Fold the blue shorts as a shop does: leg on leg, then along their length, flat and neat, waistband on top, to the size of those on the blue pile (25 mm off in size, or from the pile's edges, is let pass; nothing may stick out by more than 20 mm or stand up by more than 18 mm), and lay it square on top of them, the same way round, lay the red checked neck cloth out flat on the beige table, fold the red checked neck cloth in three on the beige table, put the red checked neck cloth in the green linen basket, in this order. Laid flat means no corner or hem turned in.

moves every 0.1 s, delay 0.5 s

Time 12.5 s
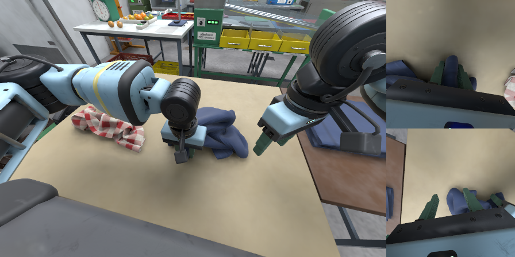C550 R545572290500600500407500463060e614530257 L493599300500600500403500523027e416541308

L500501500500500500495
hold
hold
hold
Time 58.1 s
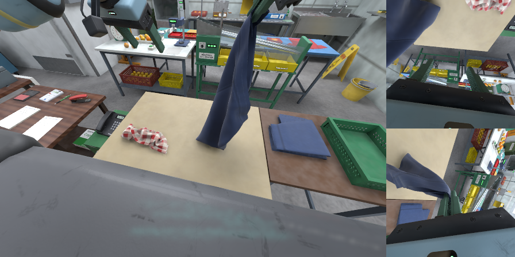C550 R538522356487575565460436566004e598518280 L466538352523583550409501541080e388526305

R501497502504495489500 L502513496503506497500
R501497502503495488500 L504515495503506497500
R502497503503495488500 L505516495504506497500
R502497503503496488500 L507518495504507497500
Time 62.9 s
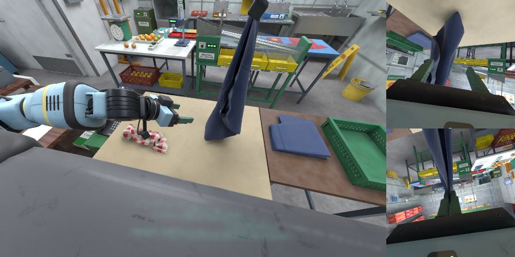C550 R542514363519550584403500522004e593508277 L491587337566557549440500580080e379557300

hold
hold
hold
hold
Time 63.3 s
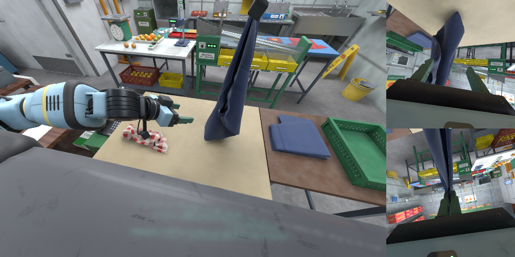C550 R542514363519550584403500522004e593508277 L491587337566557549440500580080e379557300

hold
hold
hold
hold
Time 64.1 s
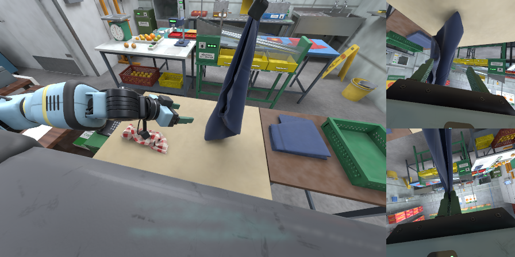C550 R542514363519550584403500522004e593508277 L491587337566557549440500580080e379557300

hold
hold
hold
hold
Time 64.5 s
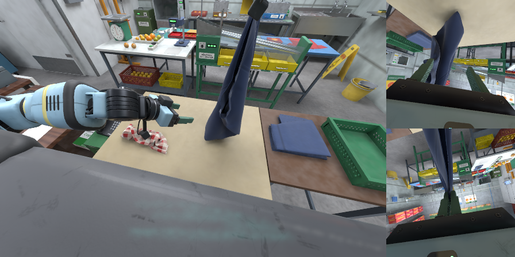C550 R542514363519550584403500522004e593508277 L491587337566557549440500580080e379557300

hold
hold
hold
hold
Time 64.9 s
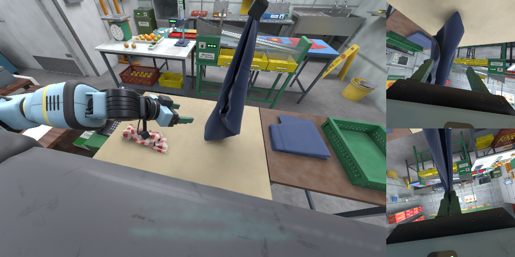C550 R542514363519550584403500522004e593508277 L491587337566557549440500580080e379557300

hold
hold
hold
hold
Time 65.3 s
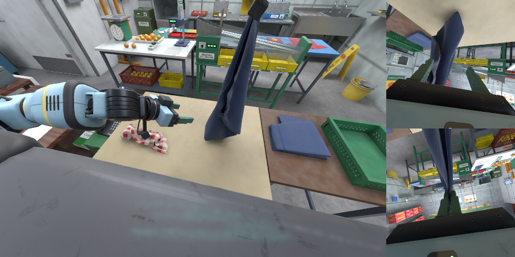C550 R542514363519550584403500522004e593508277 L491587337566557549440500580080e379557300

hold
hold
hold
L509499494501497499490e509501508
L518497487502495498500
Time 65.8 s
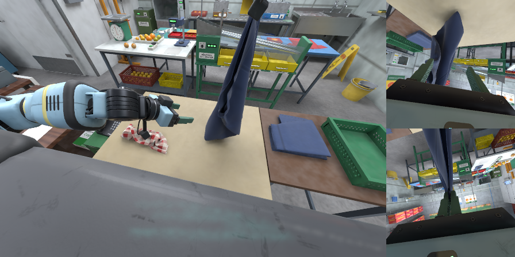C550 R542514363519550584403500522004e593508277 L491587337566557549440500580080e379557300

L522496485502494498500
L523497487502494497500
L523497489502494497500
L523498491502494497500
L524498494503493497500
L525499495503492497500e540511517
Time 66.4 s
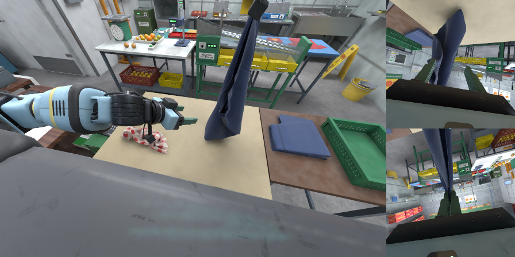C550 R542514363519550584403500523004e593508277 L497586333564555554436499576070e385559306

L525499496503492497500
L525498498504492497500
L525500500503492498500
L524499500503492498500
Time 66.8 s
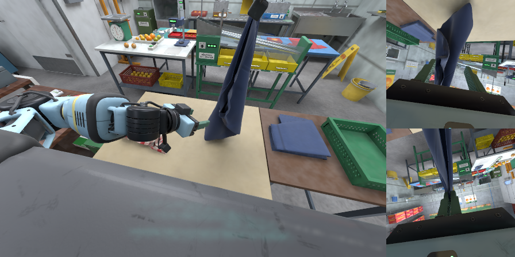C550 R542514363519550584403500523004e593508277 L507585329561550562429500570070e400565313

L515499500
L505500500501498499500
hold
hold
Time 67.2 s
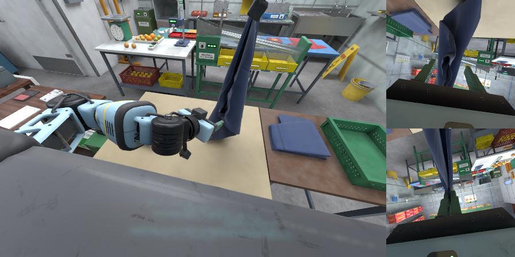C550 R542514363519550584403500523004e593508277 L518585329554545571421500561070e418570319

hold
hold
hold
hold
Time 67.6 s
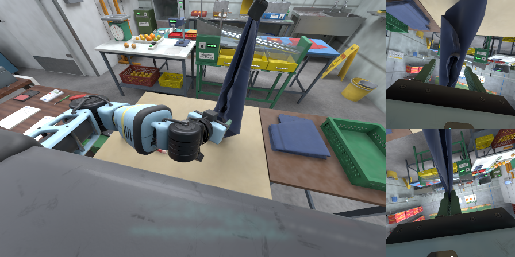C550 R542514363519550584403500522004e593508277 L522585329552542574418500557070e425572320

hold
hold
hold
hold
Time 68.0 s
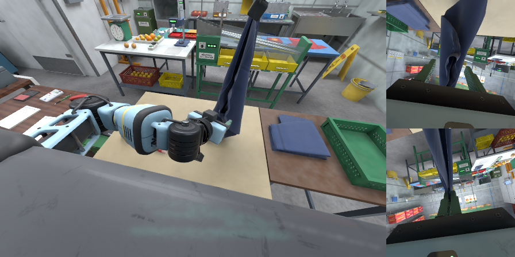C550 R542514363519550584403500522004e593508277 L522585329552543574418500557070e424572320

hold
hold
hold
hold
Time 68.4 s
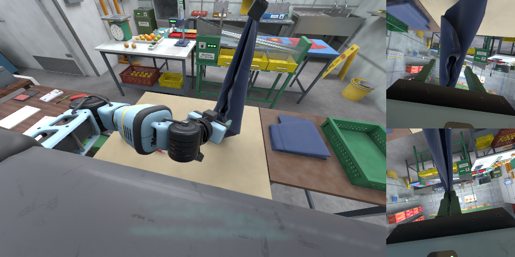C550 R542514363519550584403500522004e593508277 L522585329552543574418500557070e424572320

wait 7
L505503507503498498500e505501501
L509506515507495496500
L511507519508494495500
L511505518508494495500
L510505518507494496500
L509505519506495497500
L509504520506495497500e509503499
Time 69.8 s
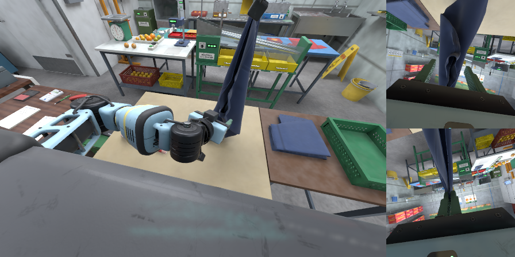C550 R542514363519550584403500523004e593508277 L524586332550538578416500554070e426573320

L508503519505496497500e510501500
L505501512503497498500
hold
hold
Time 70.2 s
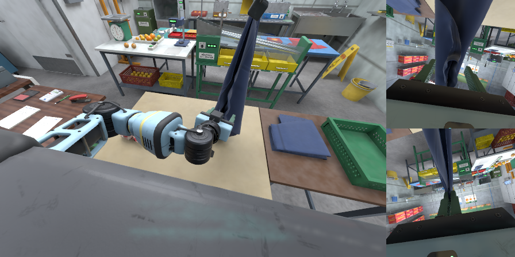C550 R542514363519550584403500523004e593508277 L528589340545526585412500547070e431577319

hold
L499500500500500500460
L500501500500500500460
L500500500500500500460
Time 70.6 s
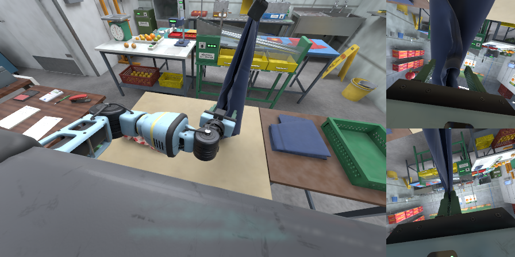C550 R542514363519550584403500523004e593508277 L530590345542521588410500543070e434578318

L500500500500500500460
L500500500500500500490
L500500500500500500491
L500500499500500500492
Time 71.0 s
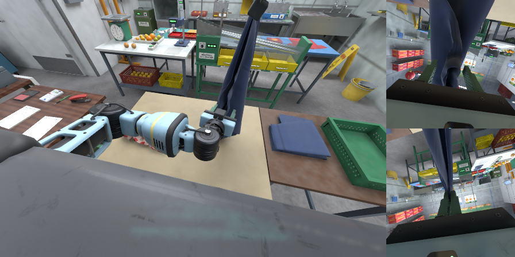C550 R542514363519550584403500522004e593508277 L530589346542521588410500543047e434578319

L500500499500500500491
L500500500500500500495
hold
hold
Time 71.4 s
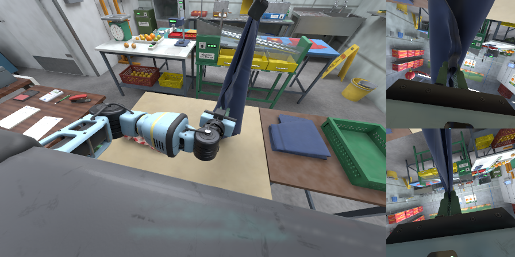C550 R542514363519550584403500522004e593508277 L530590346542521588410500543018e434578319

hold
hold
hold
hold
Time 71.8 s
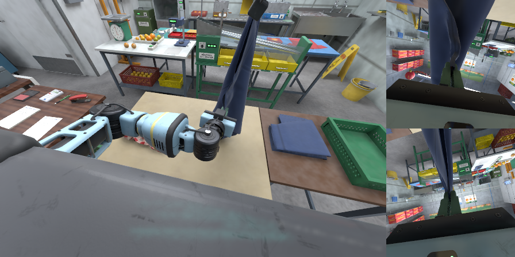C550 R542514363519550584403500523004e593508277 L530590345542521588410500543003e434578319

R503500498501503505500 L490496503500501505500
R506501497501506509500 L481492507501502510500
R507501496501507511500 L477489508501503511500e477478504
R507501496500507511500 L478489508500502511500
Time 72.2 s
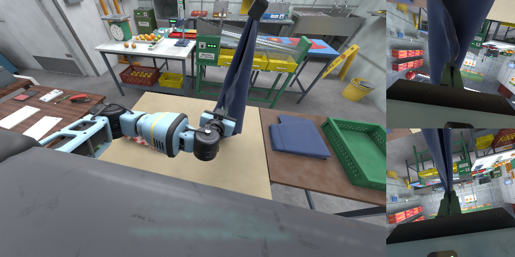C550 R542514363519550584403500522004e593508277 L530590346542521588410500543003e434578319

R507501496500507511500 L478489508500502512500
R507502496500507511500 L479489508500502512500
R507501496501507511500 L479487509500502512500
R507500496501507511500 L481486509500502511500e481476500
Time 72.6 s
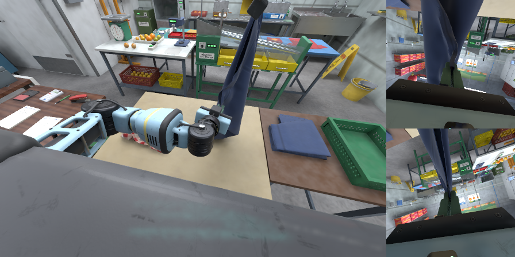C550 R544514362519551584405489529004e595509277 L524587348542524588411490545003e427573320

R508501496501507511500 L481486508501502511500
R507501496501507511500 L481486508501503512500
R507502496500508511500 L482486508500503512500
R506501495500507510500 L483485508500503512500
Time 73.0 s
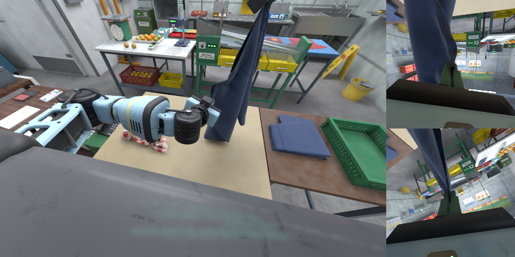C550 R547515361519554582412474538004e597510276 L515582351539531586416475548003e418564320

R507501495500507510500 L483484508500504513500
R508501495499507509500 L483483509500504513500
R508501495499507509500 L483482509499504513500
R507501496500507509500 L484481509499504512500e486476493
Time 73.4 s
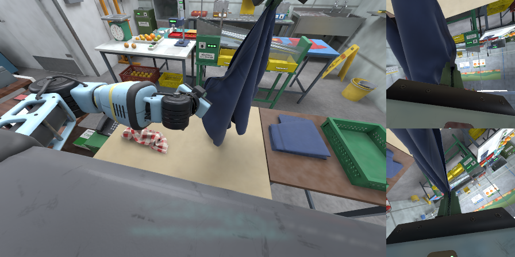C550 R550516359519557580422459547004e599512276 L507576355537537585423461551003e410555320

R507502496500507509500 L484480509500504512500e487476493
R507501495499507509500 L485480508500505513500
R507502495499507509500 L485480508499504513500
R506500495500507509500 L487478507500504512500
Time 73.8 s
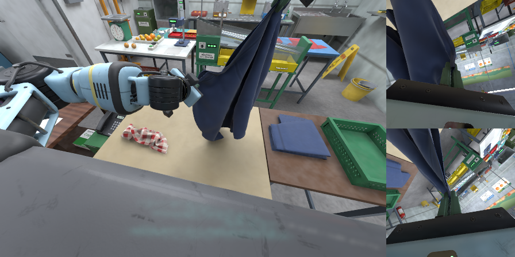C550 R553517357519560578434450555004e602513275 L500569359534544583435448555003e404546317

R506502496500507509500 L488478507500504513500
R506502496500507510500 L489478507500505513500
R506501496499507510500 L491478505499505513500
R506501496499508509500 L492478504498505512500
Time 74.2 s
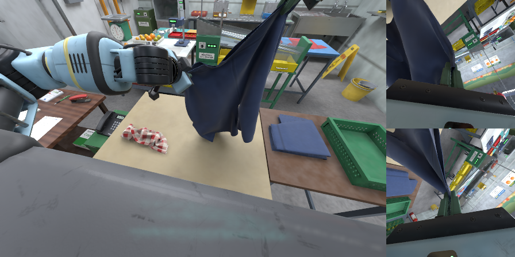C550 R556517355519563575447442562004e604514274 L493560362531551580450437559003e399537314

R505501496499509509500 L494478504498505512500
R504502496499509509500 L494478504497506511500
R504502496499509509500 L494477503497506511500e503482495
R504502496499509509500 L494476502497506511500
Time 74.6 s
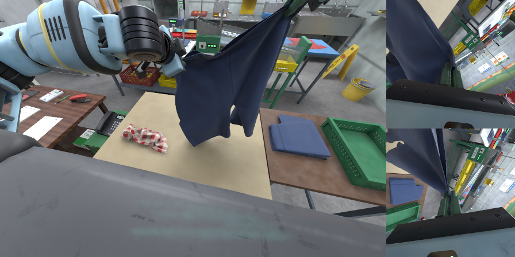C550 R558518353517566573463436567004e606516274 L488551365527557578466430563003e398530312

R504501496499509510500 L495475502497507511500
R504503496498509510500 L496476502496507511500
R503502496498509509500 L496474502496506511500
R503502496499509509500 L496474501497506511500
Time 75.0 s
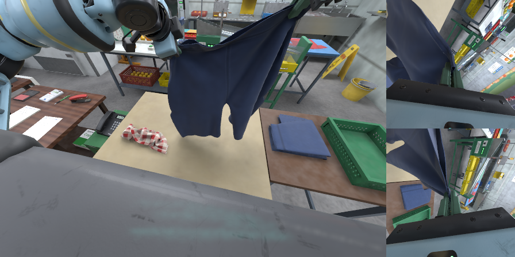C550 R560519352517570570481433572004e606517274 L486541367523564573484428568003e400523311

R503502496499509509500 L497474501497506511500
R502502496499509509500 L498475500497506510500
R501501498499506506500 L499484500498504507500
hold
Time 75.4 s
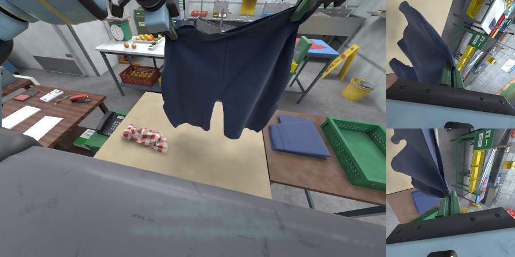C550 R562520350516574566501433575004e607518274 L484531368519572567502431573003e404516310

hold
L499499500
hold
hold
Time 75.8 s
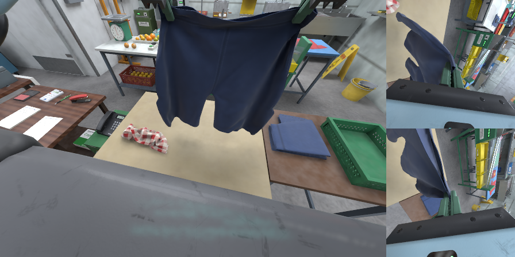C550 R563521349515576563518436574004e607518274 L483521368515577563518436574003e409510310

hold
hold
hold
hold
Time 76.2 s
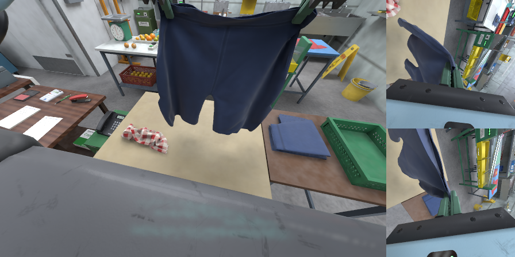C550 R563521349515577563518436574004e607518274 L483521368514577563518436574003e409510310

hold
hold
hold
hold
